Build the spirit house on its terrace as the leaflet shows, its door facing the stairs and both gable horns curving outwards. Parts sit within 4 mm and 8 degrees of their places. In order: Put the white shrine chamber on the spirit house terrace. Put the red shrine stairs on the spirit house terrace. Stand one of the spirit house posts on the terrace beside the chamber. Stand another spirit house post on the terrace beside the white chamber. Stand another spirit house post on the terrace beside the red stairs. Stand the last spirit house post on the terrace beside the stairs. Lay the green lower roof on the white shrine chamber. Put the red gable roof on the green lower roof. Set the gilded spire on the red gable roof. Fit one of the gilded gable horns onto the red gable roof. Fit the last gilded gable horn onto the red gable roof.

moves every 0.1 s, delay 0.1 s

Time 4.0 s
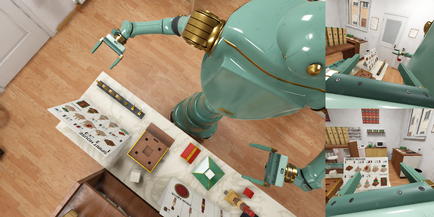C581 R418738348437507423424478561110e518708378 L574686231405508530530500595110e685697253

R499508446497490496500e484503490
R502507436497488495500e482503489
R505507428497487494500e479503485
R509506421498485494500e476503482
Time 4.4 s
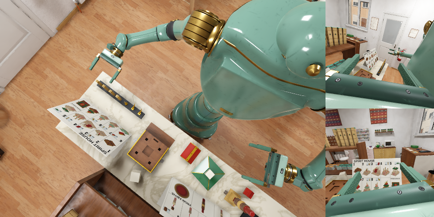C581 R418742323450506414414486549110e510709372 L574686231405508530530500595110e685697253

R515504417499483494500e474501480
R520503414500482494500e472500479
R525502416502481494500e471498478
R531503421504481495500e470496478
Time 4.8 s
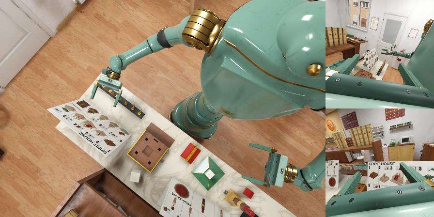C581 R426744283477509403403496523110e498710363 L574686230405508530530500595110e685698253

R535503427505481496500e470492478
R537505437507481497500e470490479
R538507446509482498500e471488480
R536511457511484499500e472486481
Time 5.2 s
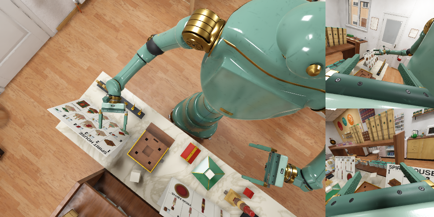C581 R441746254504518402400500496110e486706353 L574686230405508530530500595110e685698253

R532513468513485501500e473484483
R528516478514487502500e474483485
R522518488514489503500e476482487
R517520496514490503500e478482488
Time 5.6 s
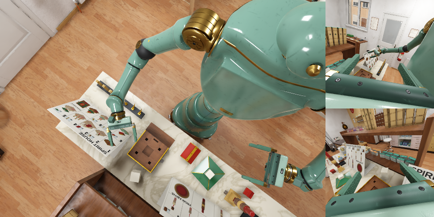C581 R453753243522537410403501476110e475699347 L574686230405508530530500595110e685697253

R510520503513492504500e481482491
R505520508513494504500e483483493
R500518512512496504500e485483495
R498516514511497504500e487485496
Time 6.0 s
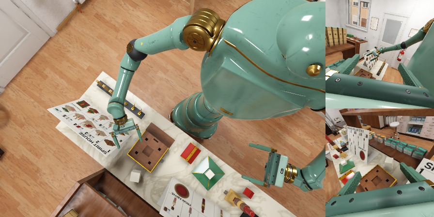C581 R456762246528554421405501468110e468692344 L574686230405508530530500595110e685698253

R496514515510498504500e489486497
R495512514508498504500e491489498
R494509512506499503500
R495506509505499502500
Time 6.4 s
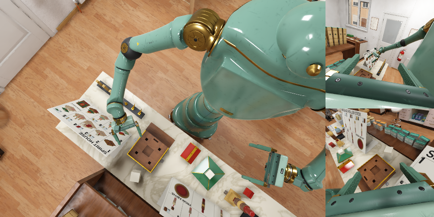C581 R454767252527565428406500465110e464688343 L574686230405508530530500595110e685698253

R498503505
R500501502
hold
hold
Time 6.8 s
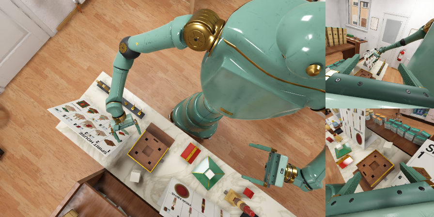C581 R453768253527566430407500464110e464687343 L574686230405508530530500595110e685698253

hold
hold
hold
R500499500
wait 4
R500499500 L500501500
L500502500e503498496
L500504500e505497494
L501505500e505499495
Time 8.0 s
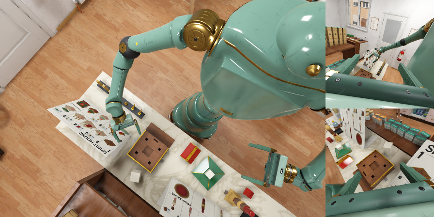C581 R453768253527566430407500464110e464687343 L574688230405508530530500595110e686697252

R500499500 L501506500e504500496
Re495499503 L500507501e504502496
Re495500503 L500508501e503504496
Re496502504 L500509500e503505497
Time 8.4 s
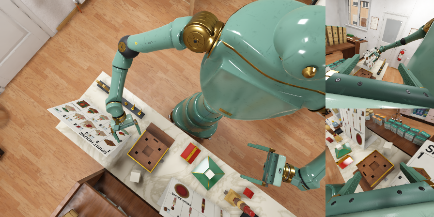C581 R453768253527567430407500464110e462688345 L574690230405507530530500595110e687698250

Re496503504 L500511500e502506497
Re495503505 L500512500e502508497
R500499500e495503505 L500513500e503509497
Re495504505 L500513500e503510497
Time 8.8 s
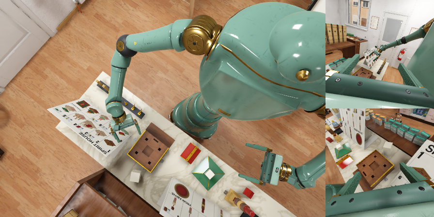C581 R453768253527567430407500464110e460689346 L574695230405507530530500595110e688701249

Re495504506 L501515500e503511497
R501499500500500500500e495505506 L501516501e503512497
Re495505506 L500516501e502513497
Re496505505 L500517500e501514497
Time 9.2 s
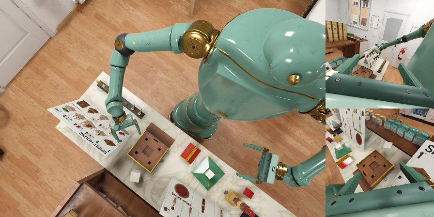C581 R453768253526567431406500465110e458691349 L574702230405508530530500595110e689706248

Re496506505 L500518500e502515497
Re496507506 L500520500e502516498
Re496507506 L500520500e502516498
Re496507505 L501520500e502516498
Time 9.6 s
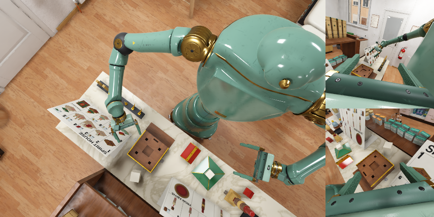C581 R453768253526567431406500465110e456694351 L574711230405507530530500595110e690713247

Re496507506 L501521500e502517498
Re497508506 L500522500e501518498
R500499500e497508506 L500522500e501518498
R501499500e498509506 L500523500e501519498
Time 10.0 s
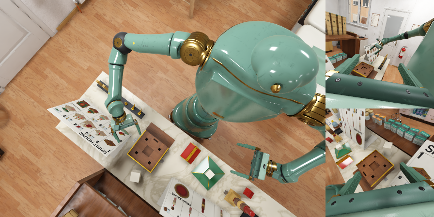C581 R453768253526567431406500465110e455697354 L574720230405507530530500595110e691721246

Re498509506 L500523501e501519498
Re498509505 L500523501e501519499
Re498510505 L500523500e501519499
Re499510505 L500522500e501519498
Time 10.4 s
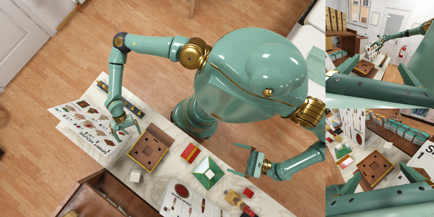C581 R453768253526567431406500465110e454701356 L574730231405507530530500595110e691729245

R501499500e499511505 L500521500e501518498
Re499510505 L500520500e501517498
Re499510504 L501519500e501517498
R500499500499500499500e499511504 L501520500e501518498
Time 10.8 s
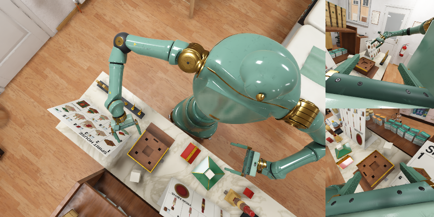C581 R453768253526567431406500465110e453706358 L574739230405507530530500595110e691737245

Re500512504 L500521500e501519498
R501500500e500512504 L500521500e501518498
Re500512503 L500520500e501517498
Re500512503 L500520500e501517498
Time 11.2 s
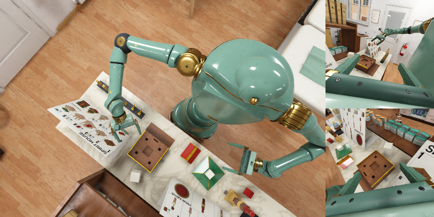C581 R453768253526567430406500465110e453711360 L574748230405507530530500595110e692745244

Re500512503 L500519501e501517498
Re500513503 L500520501e501518498
Re500513503 L500521500e501519498
Re500514503 L500522500e501519498
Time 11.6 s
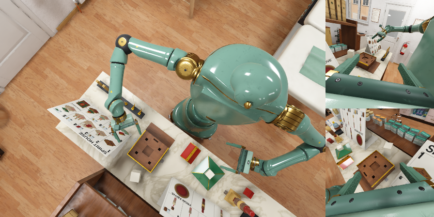C581 R453768253526567430406500465110e453716361 L574757230405507530530500595110e692752243

Re500514502 L500521500e501518498
Re500514502 L500520500e501517498
Re500513502 L500519500e501517498
R501500500e500514501 L500519500e501517498
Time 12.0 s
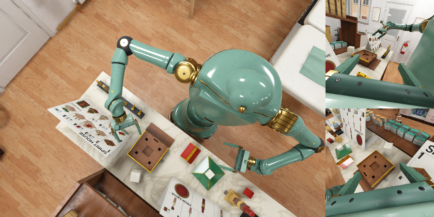C581 R453768253526567430406500465110e453722362 L574766230405507530530500595110e692760242

Re500514501 L500518500e501516498
Re500513501 L501517500e501515498
Re500514501 L501516501e501515497
Re500515500 L500515501e501514496
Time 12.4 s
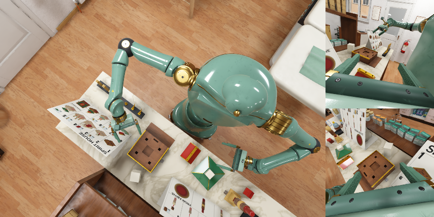C581 R453768253526567430406500465110e454728362 L574774230405507530530500595110e693767241

Re500513500 L500515500e501513497
Re500510500 L500513500e500512499
Re500509500 L500512501e500511499
Re500509500 L500511501e500509499
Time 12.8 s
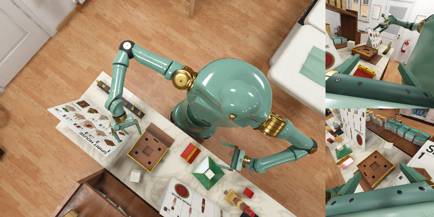C581 R453768253526567430406500465110e454732362 L574780230405507530530500595110e693772240

R501501500e500509500 L500510500e500508499
Re500507500 L500509500e500507499
Re500506499 L501509500e500507499
L501507500e500505499
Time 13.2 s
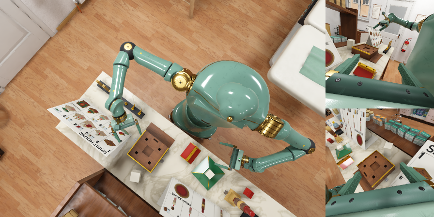C581 R453768253526567430406500465110e454736362 L574784230405507530530500595110e693775240

L500505500e500504499
L500504501e500503499
L500503501e500502499
L500502500e500501500
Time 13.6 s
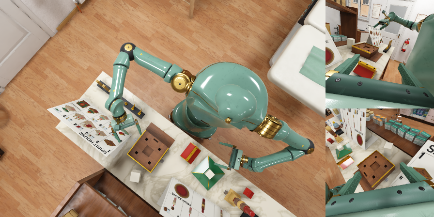C581 R453768253526567431406500465110e454737362 L574786230405507530530500595110e694776239

hold
hold
hold
R501493492500501500466
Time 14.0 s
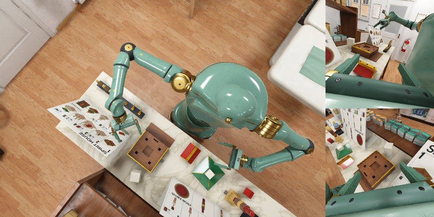C581 R453768253526567430406500465110e454737362 L574786230405507530530500595110e693776239

R503485483500504500500
R505476475500512500500
R506469469501520500500
R505467464501527500500
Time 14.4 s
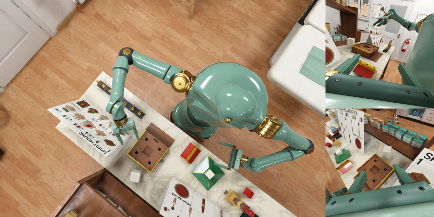C581 R454761245517568428403500477076e448744351 L574786230405507530530500595110e693776239

R504471461500531499500e485515437
R504477458500534499500
R505483457501534500500
R506493456501534500500
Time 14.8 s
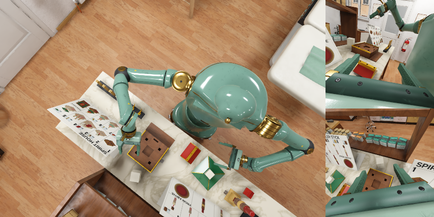C581 R456749228484569429403501523076e444747322 L574786230405507530530500595110e693776239

R507504457500534500500e510476433
R507516460500534500500e515464443
R505525464501534500500e521456448
R502533470501534500500e527461449
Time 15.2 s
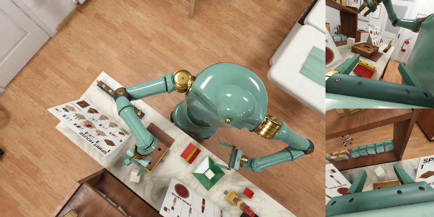C581 R458753210453569446426501567076e449733296 L574786230405507530530500595110e693776239

R501538475501534500500e532475448
R500542481501533500500e535486450
R500544485501533499500e539494451
R499546488501534499500e542501455
